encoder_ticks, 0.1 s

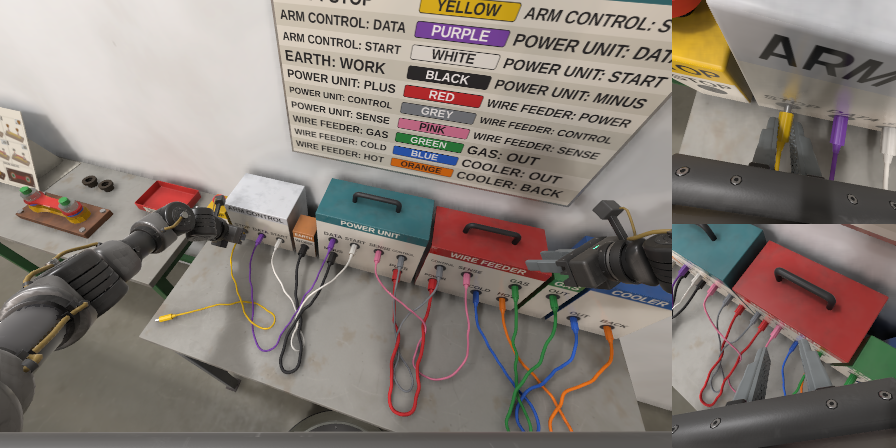R joints 66 88 -82 129 -42 -15 93, 434 -412 315, 51 28 -82, 47 -88 0, 34. L joints 47 27 -59 47 -37 -20 61, 684 312 59, 47 -15 -87, -30 -95 0, 15. Torso joints 930. Base. Head 0 51. Camera 125 0 820, 62 0 -78, 0 -100 0
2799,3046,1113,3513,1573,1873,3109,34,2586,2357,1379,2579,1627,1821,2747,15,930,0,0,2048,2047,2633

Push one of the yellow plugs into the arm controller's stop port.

2799,3046,1113,3513,1573,1874,3109,34,2586,2356,1379,2578,1630,1822,2746,0,930,0,0,2048,2047,2632
